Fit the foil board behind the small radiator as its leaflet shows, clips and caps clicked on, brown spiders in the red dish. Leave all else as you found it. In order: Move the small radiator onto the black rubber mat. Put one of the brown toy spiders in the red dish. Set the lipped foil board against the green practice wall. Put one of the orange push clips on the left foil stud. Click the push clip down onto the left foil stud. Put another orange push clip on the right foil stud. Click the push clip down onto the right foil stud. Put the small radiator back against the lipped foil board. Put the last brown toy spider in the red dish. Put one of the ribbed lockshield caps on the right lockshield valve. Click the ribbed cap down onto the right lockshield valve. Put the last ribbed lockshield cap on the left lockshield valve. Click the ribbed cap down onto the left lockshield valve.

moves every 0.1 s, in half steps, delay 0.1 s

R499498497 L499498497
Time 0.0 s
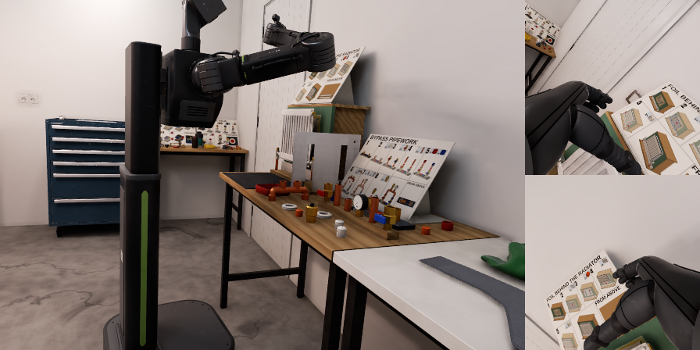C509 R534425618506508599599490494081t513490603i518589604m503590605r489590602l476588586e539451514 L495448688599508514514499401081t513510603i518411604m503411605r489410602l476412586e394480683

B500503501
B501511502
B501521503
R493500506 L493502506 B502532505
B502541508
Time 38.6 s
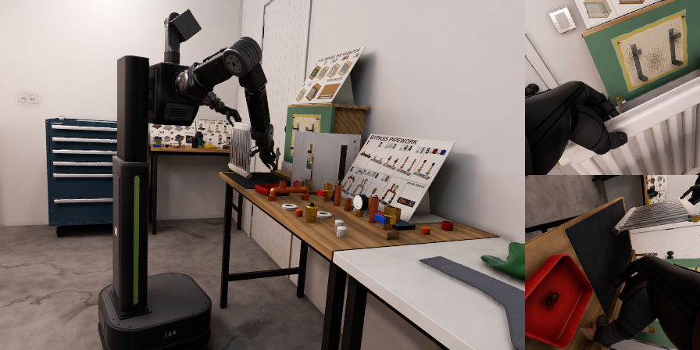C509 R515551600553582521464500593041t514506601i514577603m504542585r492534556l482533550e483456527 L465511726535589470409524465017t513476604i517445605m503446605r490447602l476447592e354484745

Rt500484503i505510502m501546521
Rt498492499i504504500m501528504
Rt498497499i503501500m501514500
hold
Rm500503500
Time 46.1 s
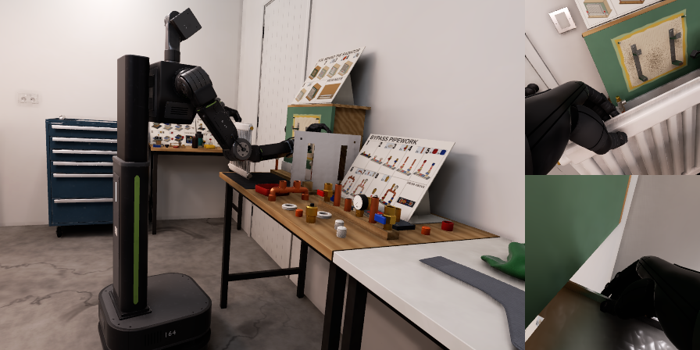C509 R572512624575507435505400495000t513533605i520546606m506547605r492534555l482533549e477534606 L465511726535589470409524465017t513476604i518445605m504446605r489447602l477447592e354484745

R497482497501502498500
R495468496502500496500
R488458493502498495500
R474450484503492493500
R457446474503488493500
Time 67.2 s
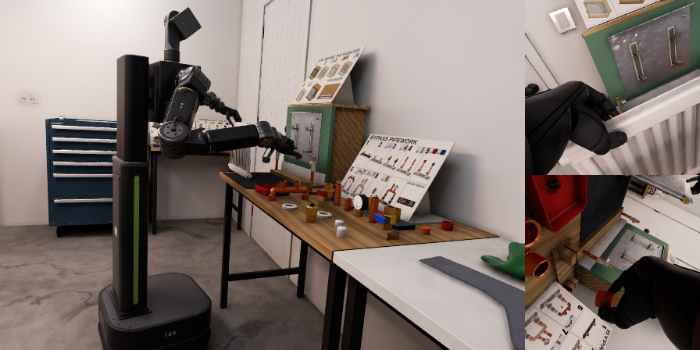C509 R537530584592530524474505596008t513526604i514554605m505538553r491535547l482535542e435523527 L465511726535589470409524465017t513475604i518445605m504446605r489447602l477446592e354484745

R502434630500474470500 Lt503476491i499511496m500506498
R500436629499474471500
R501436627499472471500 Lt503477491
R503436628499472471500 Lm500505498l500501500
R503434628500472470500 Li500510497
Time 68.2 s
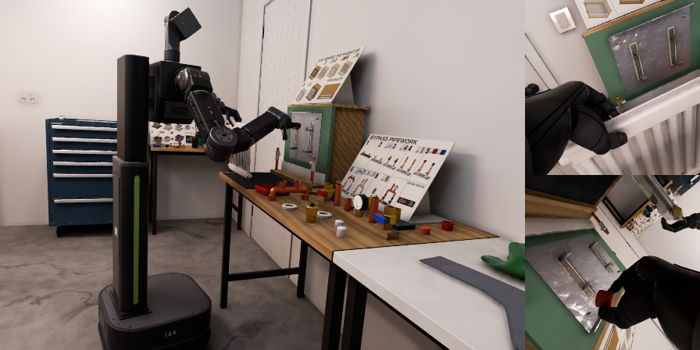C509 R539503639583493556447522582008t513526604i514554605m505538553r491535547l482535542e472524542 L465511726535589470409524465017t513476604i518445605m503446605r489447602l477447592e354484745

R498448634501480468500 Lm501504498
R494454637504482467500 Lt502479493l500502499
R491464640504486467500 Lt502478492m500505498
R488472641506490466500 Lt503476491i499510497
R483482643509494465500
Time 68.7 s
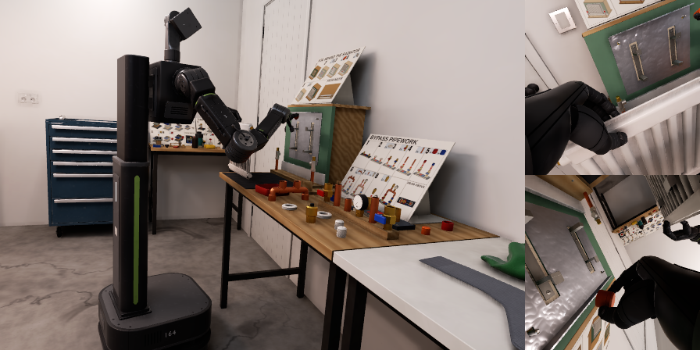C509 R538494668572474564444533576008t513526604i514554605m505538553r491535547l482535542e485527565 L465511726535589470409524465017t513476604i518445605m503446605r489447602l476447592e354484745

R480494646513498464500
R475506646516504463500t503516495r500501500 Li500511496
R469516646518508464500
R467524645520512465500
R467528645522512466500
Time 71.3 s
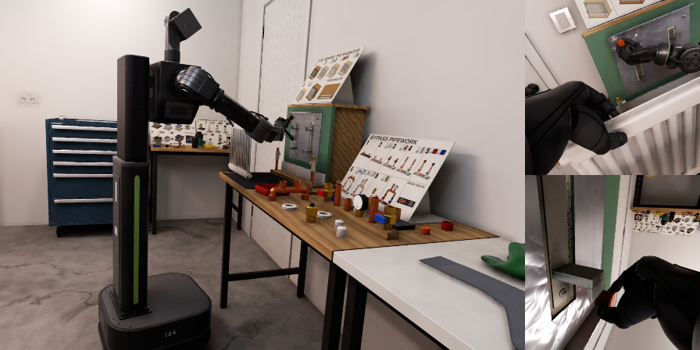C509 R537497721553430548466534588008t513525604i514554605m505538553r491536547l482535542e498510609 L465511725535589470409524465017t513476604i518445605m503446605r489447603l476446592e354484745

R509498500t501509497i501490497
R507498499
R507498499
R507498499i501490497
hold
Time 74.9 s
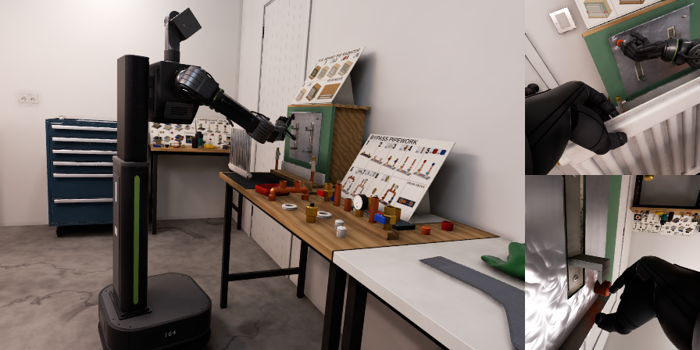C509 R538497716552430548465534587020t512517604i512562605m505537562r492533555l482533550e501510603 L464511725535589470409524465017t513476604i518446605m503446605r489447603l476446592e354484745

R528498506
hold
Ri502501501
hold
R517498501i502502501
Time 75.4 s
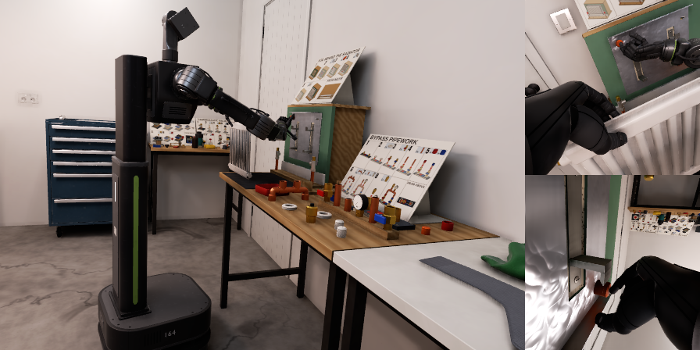C509 R538496716551429549464534587020t512517604i512561605m505537562r492533555l482533550e501508604 L464511725535589470409524465017t512476604i518446605m503446605r489447603l476446592e355484745

R500498496
R486498496
R478500506i503501501
R477500518 Lt503477491i499510497m501505498r500505498l501502500
R480498526
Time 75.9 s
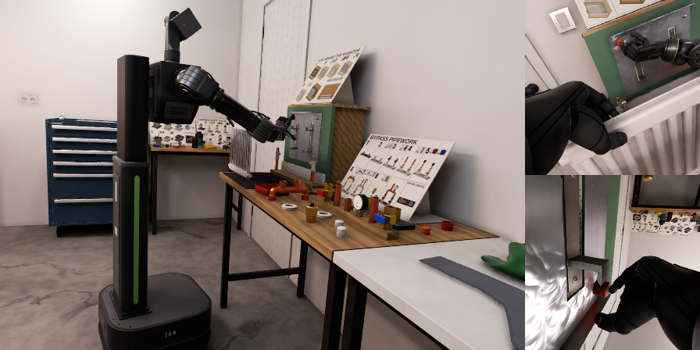C509 R537497716553430548465534587020t512517604i514562606m505537562r492533555l482533550e499512603 L466511726535589470409524465017t512476604i518445605m503446605r489447603l476446592e355484745

R492500527i499501500
R511500520i498500500
R520500513
R525496509
R518496504
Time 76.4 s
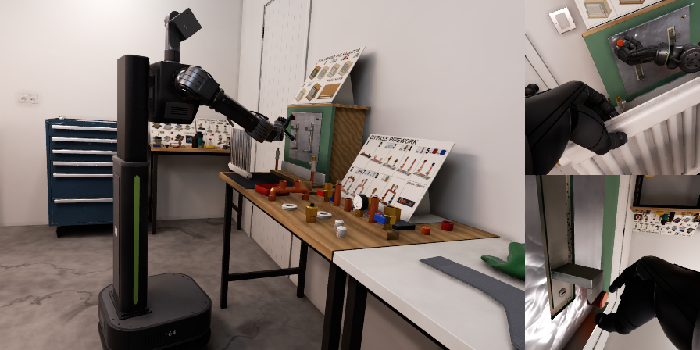C509 R538497722552430548466534588021t512517604i513563606m505537562r492533555l482533550e499509609 L465511726535589470409524466017t513476604i517445605m504446605r489447602l477447592e354484745

hold
R503498497
hold
hold
hold
hold
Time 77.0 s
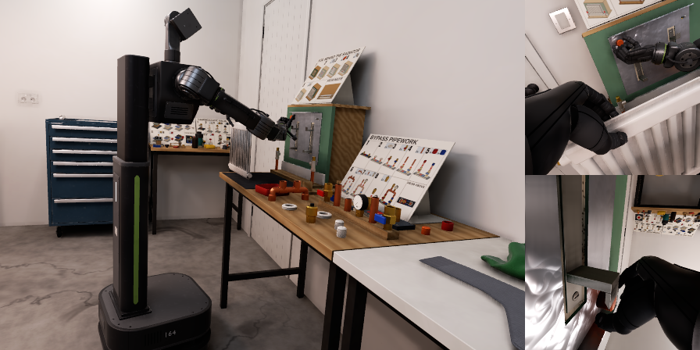C509 R540497722553430548466534588021t512517604i513563606m505537562r492533555l482533550e499508610 L465511726535589470409524466017t513476604i517445605m504446605r489447602l477447592e354484745

hold
R498496495
hold
R498496495
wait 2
Rt500504500i500493499 Lt502476491i500511496
hold
Rt500504501i500494500
Rt500503500i500496500
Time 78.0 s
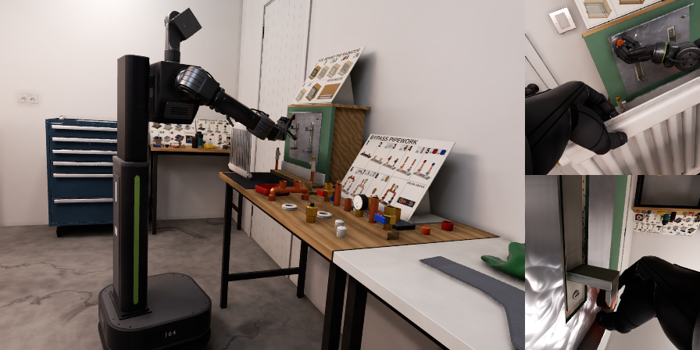C509 R540497722553430548466534588014t513520604i513557605m505537562r492533555l482533550e499508610 L465511726535589470409524466017t513476604i517445605m504446605r489447602l477447592e354484745

Rt500504500i500495500
Rt500505500i500499500
hold
Rt500502500
Rt500503499i501493499m500500499
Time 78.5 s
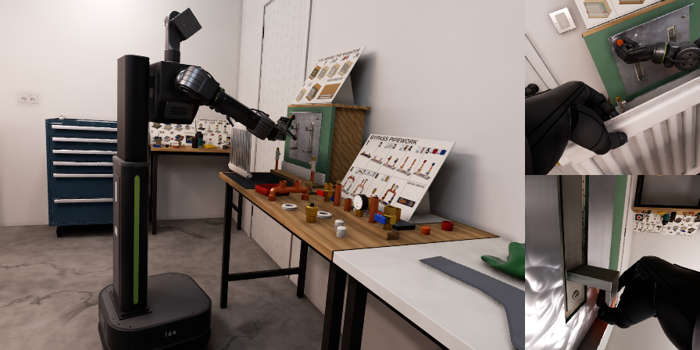C509 R540497722553430548466534588008t513525605i513555606m505537562r492533555l482533550e499508610 L465511726535589470409524466017t513476604i517445605m504446605r489447602l477447592e354484745

Rt500505498i501490497m500500497r500500498l500500498
R495496496t500504499i501492498
R494496493t501505499i501492498m500500497r500500497l501500498
R491498492t501507498i501492498m500500497l501500498
R489498491t500508498i501491498r500500498 Lt501476491r501505498l499502499
R489498491t500508498i502489497m500500497r500500498l500500498
Rt500509498i502488497r500500498
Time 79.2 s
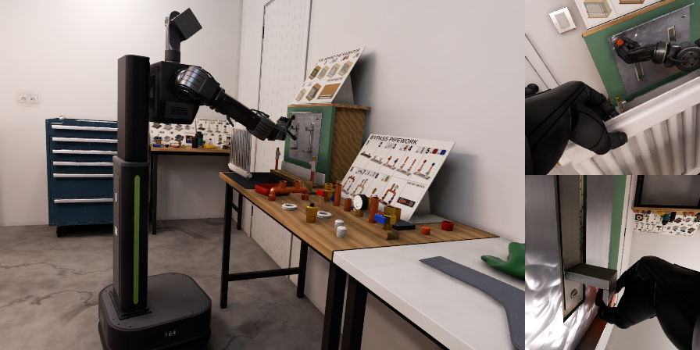C509 R539497722553430548466534588008t514526604i513555606m506537557r492533552l482533547e499509609 L465511726535589470409524466017t513476604i517445605m504446605r489448602l476447592e354484745

Rt500510497i502486496m500500498r500500498l500500498
Rt499511497m500500498r500501498
Rm500500498l500501498
Rt499510497m500501498r500501498
Rt499508498i501489497
Rt499503499i500496499m500500501r500500501l500500501
Rt500499500i500501500
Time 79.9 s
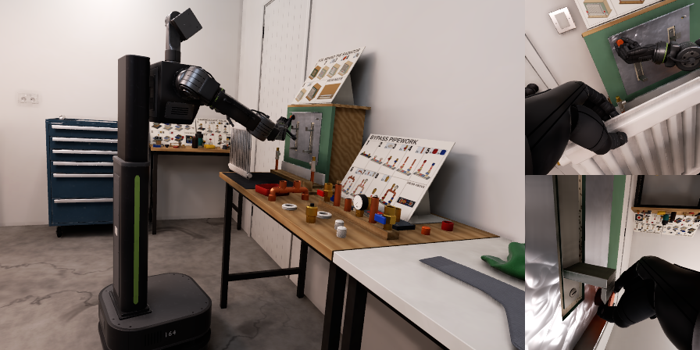C509 R539497722553430548466534588008t514526605i513555606m506538553r492534548l482534544e499509609 L465511726535589470409524466017t513476604i517445605m504446605r489448602l476447591e354484745

R493498495t500499500i500501500
Rt500498500i500501500l500499500 Ll501502500
Rt500498500i500501500
Rt500495500i500505499m500499501r500500501l500499501
Rt499491500i500508499m500499504r500499503
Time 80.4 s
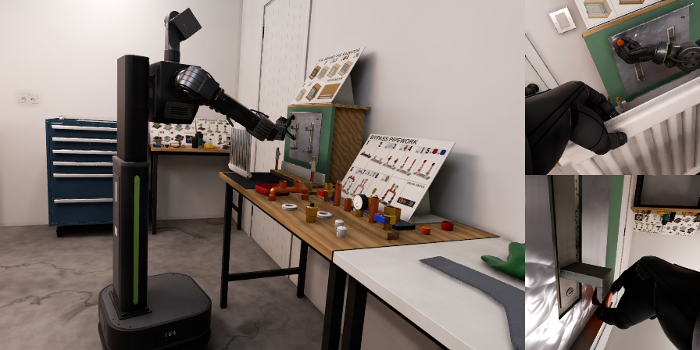C509 R538497722553430548466534588013t514522605i513559606m506537555r492534550l481533545e499509609 L465511726535589470409524466017t513476604i517446605m504446605r489448602l477447592e354484745

Ri500506499m500500505r500500504l501500501
Rm500500505l501500501
Rm500500504r500500503l501500501
Rl500500501
Rl500500501
Rl500500501
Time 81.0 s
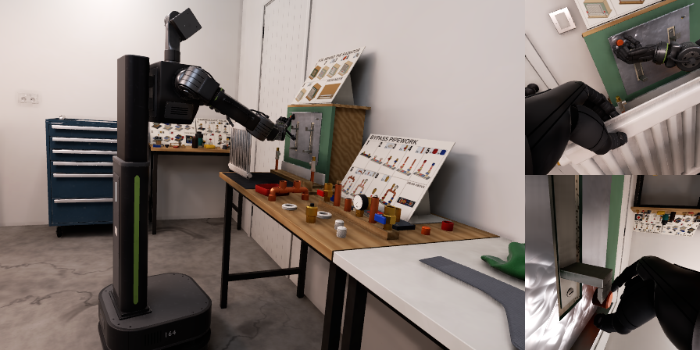C509 R538497722553430548466534588023t513515605i513565605m506536562r492533555l482533547e499509609 L465511726535589470409524466017t513476604i517446605m504446605r489448602l477447592e354484745

R493498495l500500501
R481498489l500500501
R467498481l500500501
R460498456505504504500l500500501e474558460
R465498430514510508500l500500502
R490498397522516514500
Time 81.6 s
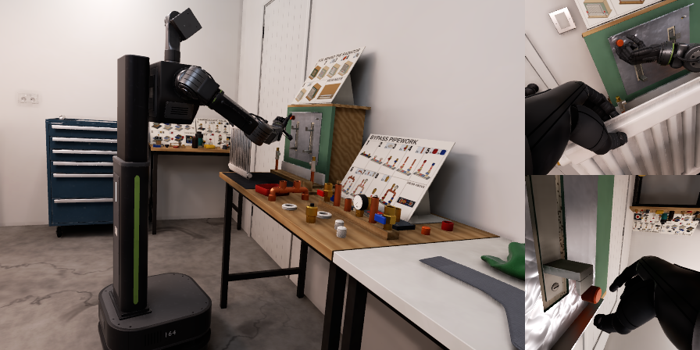C509 R533497716555430546466532589023t513515605i513565605m506536562r492533555l482533549e496517603 L465511726535589470409524466017t513476604i517446605m504446605r489448602l477447592e354484745

R518498379531520518500
R538498368536524522500
R546498365538526523500
R549498364537526525500
R549498364537526525500
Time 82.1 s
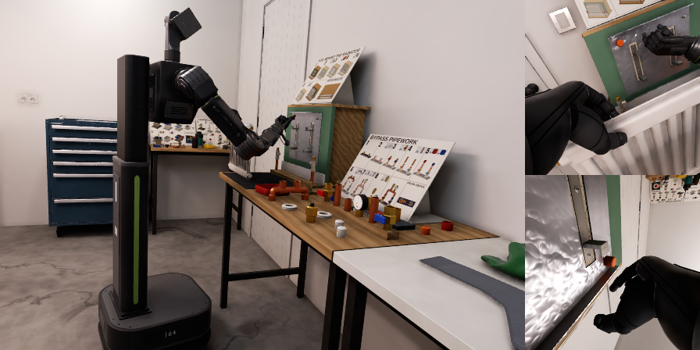C509 R540497690571433520478506597023t513515605i513565605m506536562r492533555l482533550e488529588 L465511726535589470409524466017t513476604i517446605m504446605r489448602l477447592e354484745

R548500366539526526500
R547504368538526528500
R545508371536526527500e457530459
R542510374535526529500e456530466
R540514378535526530500
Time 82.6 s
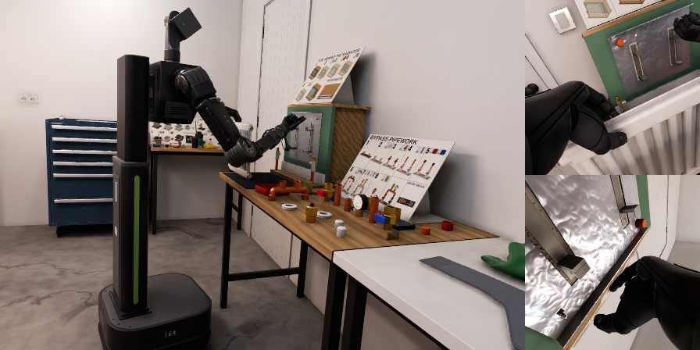C509 R550498663584447492497479598023t513515605i513565605m506536562r492533555l482533550e480535577 L465511726535589470409524466017t513476604i517446605m504446605r489448602l476447592e354484745

R541518382534526532500
R539520386531526533500
R537524392530526535500
R535526395530526535500
R534530397530524537500
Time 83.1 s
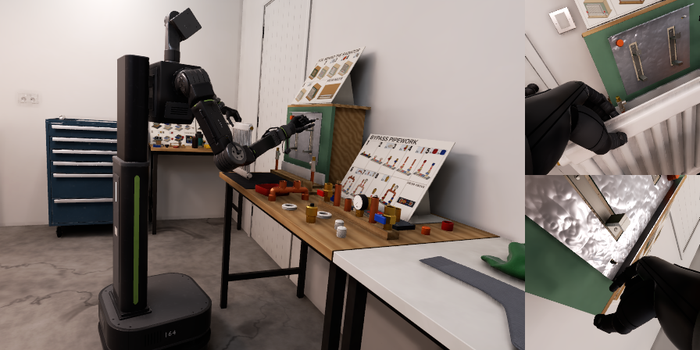C509 R559503640590473467520461590023t513515605i513565605m506536562r492533555l482533550e472539572 L465511726535589470409524466017t513476604i517446605m504446605r489448602l476447592e354484745

R533532401530524537500
R532534403527522538500
R530536406527522538500e492500488
R529538408527522538500e497496486
R529538410526522540500
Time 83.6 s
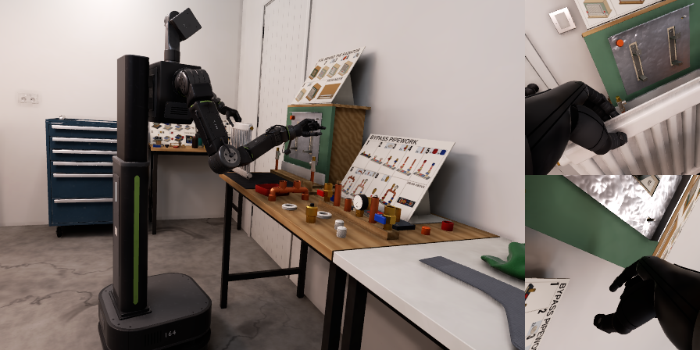C509 R566511619587504451545453576023t513515605i513565605m506536562r492533555l482533550e469540569 L465511726535589470409524466017t512476604i517446605m504446605r489448602l476447592e354484745

R529540410526522540500
R529540410526520540500
R528540412526520540500 Li501510497
R530540413526520540500
R530540413526520540500
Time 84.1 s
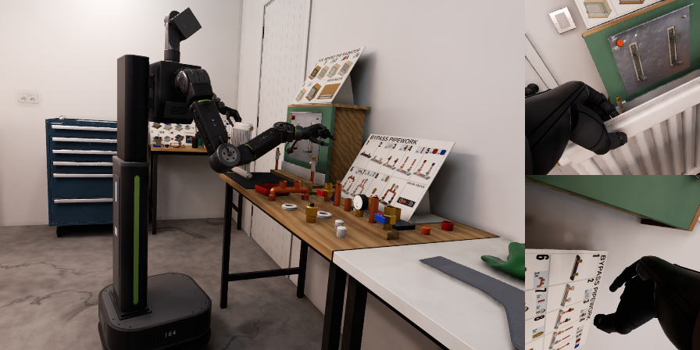C509 R572521601574537443568457560023t513515605i513565605m506536562r492533555l482533550e470538566 L465511726535589470409524465017t513476604i518445605m504446605r489448602l476447592e354484745

R530540411526520540500
R530540411526520540500
R530540411526520540500
R530540411526520540500
R529540408526520540500
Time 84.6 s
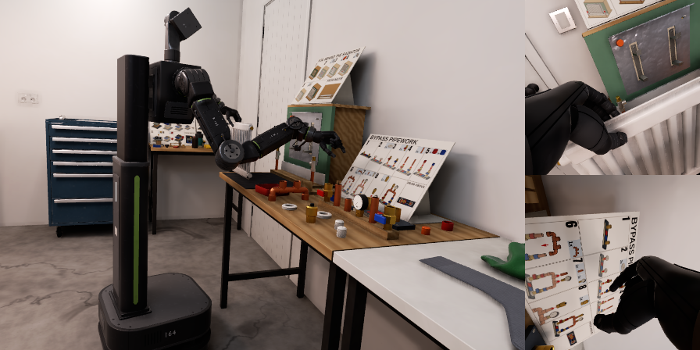C509 R578531583551565444586470542023t513515605i513565605m506536562r492533555l482533550e475535563 L465511726535589470409524465017t513476604i518445605m504446605r489448602l477447592e354484745

R529540408526520540500 Lt502477491i499509497r501504498
R529542408526520540500
R531540409526520540500
R533542410524520539500
R531538415523518536500
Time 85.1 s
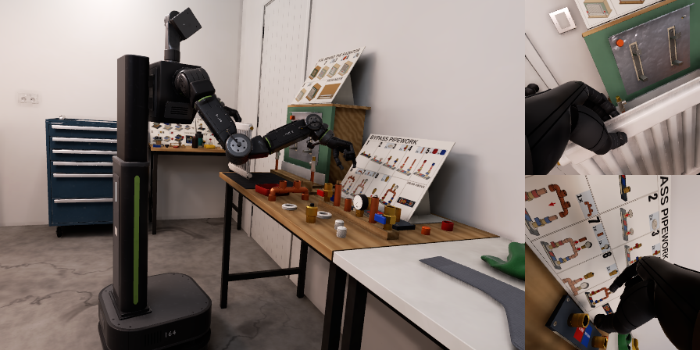C509 R584541564521586453596490525023t513515605i513565605m506536562r492533555l482533550e484527561 L465511726535589470409524465017t513476604i518445605m504446605r490447602l476447592e354484745

R521528437517514525500
hold
hold
R497498497
R496498498500500500500
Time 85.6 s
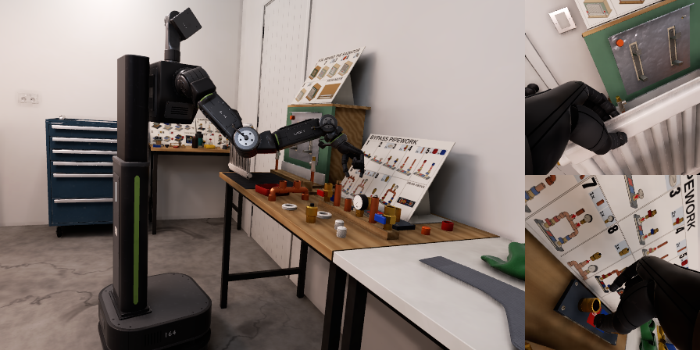C509 R586544557508591458598500519023t513515605i513565605m506536562r492533555l482533550e489523561 L465511726535589470409524465017t513476604i518445605m504446605r490447602l476447592e354484745

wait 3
L496494500 B500499500
L495494502t503476491i500510497r500503499l502502499 B500498500
L495494502 B500497500
L494494504 B500497500
L491494505l501501500 B500496500
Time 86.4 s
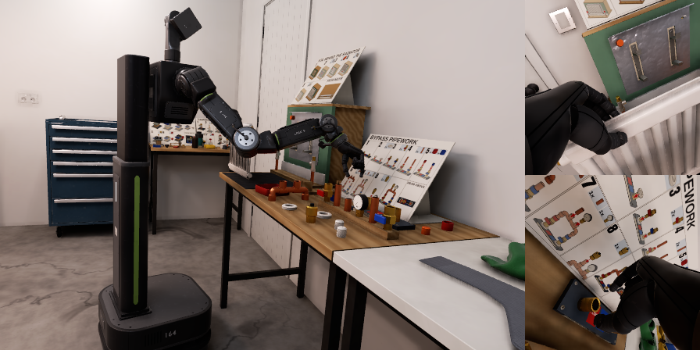C509 R587544556508591458598500519023t513515605i513565605m506536562r492533555l482533550e489523560 L465511726535589470409524465017t513476604i518445605m504446605r489447602l477447591e354483744

L490494509 B500494500
L489494510 B501493500
R500500496 L489494510 B501493500
L488494512 B500492500
L485494513t502477491l500501500 B500491500
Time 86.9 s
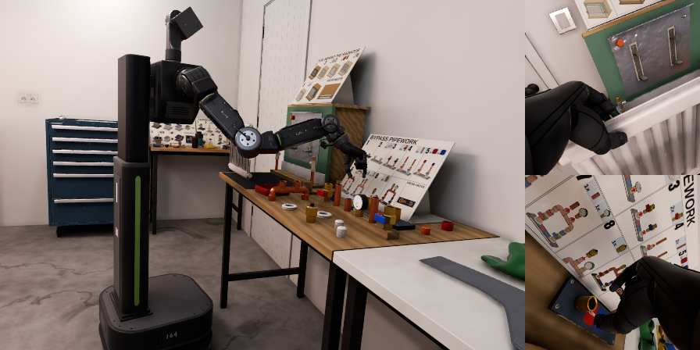C509 R589545554508591458598500519023t513515605i513565605m506536562r492533555l482533550e492523558 L465511726535589470409524465017t513476604i518445605m504446605r489447602l477446592e354481741

L483494514 B500490500
L482494516 B501490500
L483494519 B501489500
L482494521 B501488500
L481494522 B500487500
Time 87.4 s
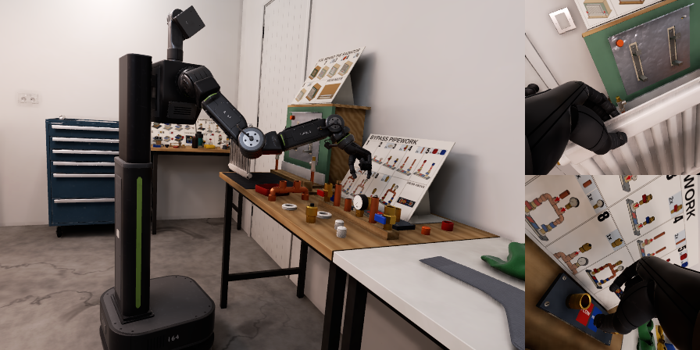C509 R592544550508591458598500519023t513515605i513565605m506536562r492533555l482533550e495523553 L465511725535589470409524465017t512476604i518445605m504446605r489447602l477446592e353478735

L480494522 B500487500
L477494523 B500486500
L476494524 B501485500
L477494527 B501485500
L477494527t504477492l500502499 B501485500
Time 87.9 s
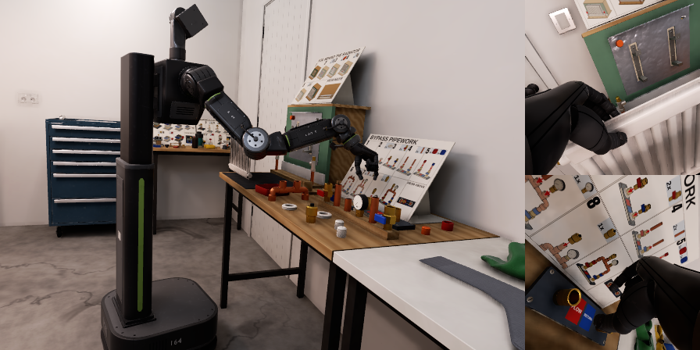C509 R596544544508591458598500519023t513515605i513565605m506536562r492533555l482533550e499523547 L465511725535589470409524465017t512476604i518445605m504446605r489447602l477446592e354474727

L476494529 B500484500
L474494530 B500483500
L474494530 B501483500
L474494530 B501483500
L475496533 B501483500
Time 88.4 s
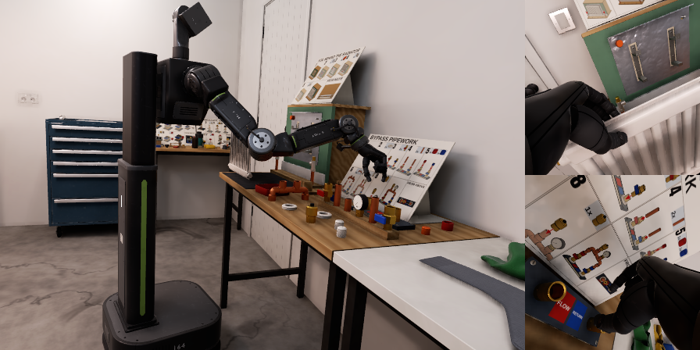C509 R601544536508591458598500519023t513515605i513565605m506536562r492533555l482533550e504523540 L465511725535589470409524465017t513476605i518445605m504446605r489447602l477446591e355470718

L473496532t503479492i499509497m500504498l501501500 B501483500
L471494531 B501482500
L470494533 B500482500
L471494531t503477491i500511497m500505498 B500482500
L472494534t504475490i500512496m500506498 B501482500
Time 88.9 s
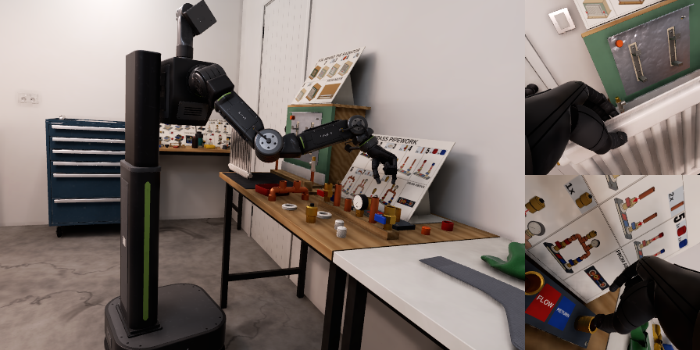C509 R607544529508591458598500519023t513515605i513565605m506536562r492533555l482533550e510523532 L465511725535589470409524465017t513475604i517445605m503446605r489447602l477446592e358467709

L472494534r500504499 B501482500
L474494534 B501483500
L473494532l500501500 B501483500
L471494531t503476491 B501482500
L471494531 B500482500
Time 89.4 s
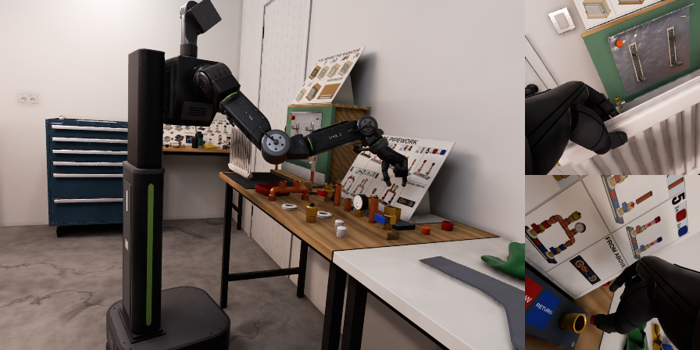C509 R612544521508591458598500519023t513515605i513565605m506536562r492533555l482533550e515523525 L466511725535589470409524465017t513475604i517445605m503446605r489447602l477446592e362466700

L471494531t503477492i500511497l500502500 B500483500
L474494530t503478492i500510497m501505498 B501484500
L474494530 B501484500
L476494529t503479492 B501484500
L475494528i500509497l501502499 B500485500
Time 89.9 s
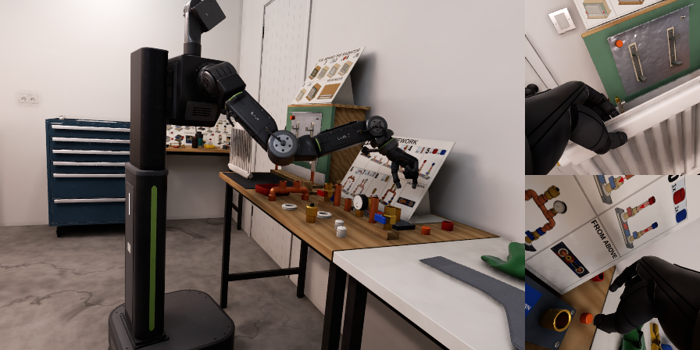C509 R617544514508591458598500519023t513515605i513565605m506536562r492533555l482533550e520523517 L466511725535589470409524465017t513476604i518445605m503446605r489447602l476447592e367465692

L475494526m500504498 B500485500
L475494526 B500486500
L478494525r501504499l500501500 B501486500
L481494524t503477492i500510497m500505498 B501487500
L481494522t503477491 B501487500
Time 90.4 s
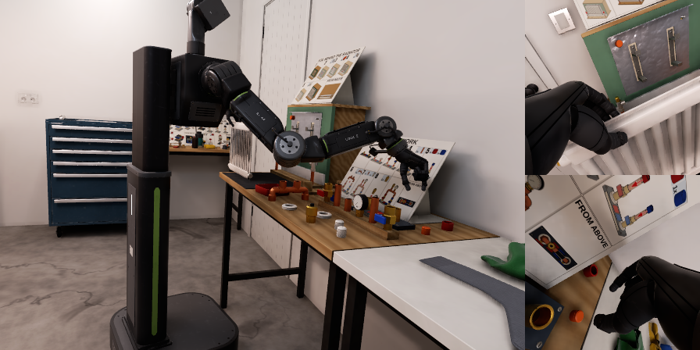C509 R622544508508591458598500519023t513515605i513565605m506536562r492533555l482533550e525523511 L465511725535589470409524466017t513476604i518445605m503446605r489447602l477446592e371466686

L480494520 B500488500
L479494519 B500489500
L481494518 B500490500
L484494517 B501491500
L486494516 B501492500
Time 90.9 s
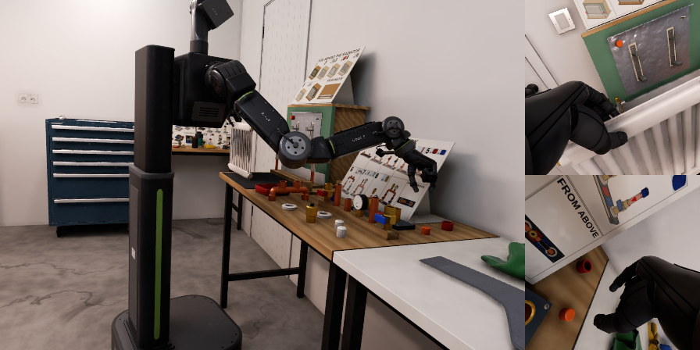C509 R625544503508591458598500519023t513515605i513565605m506536562r492533555l482533550e528523507 L465511725535589470409524466017t513476604i518445605m503446605r489447602l477446592e375466682

L487494514 B500492500
L486494511 B500493500
L487494510 B500494500
L490494509 B500495500
L492494508 B500496500
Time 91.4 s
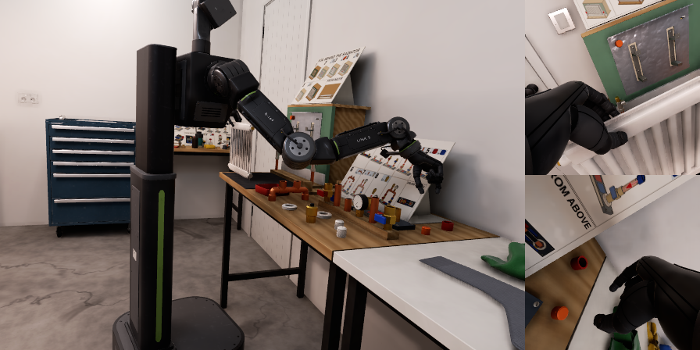C509 R627544500508591458598500519023t513515605i513565605m506536562r492533555l482533550e530523504 L465511725535589470409524466017t513475604i518445605m503446605r489447602l477446592e377467679

L493494506 B501497501
L494494504 B501497500
Lt501478491r500505498l501502500
hold
hold
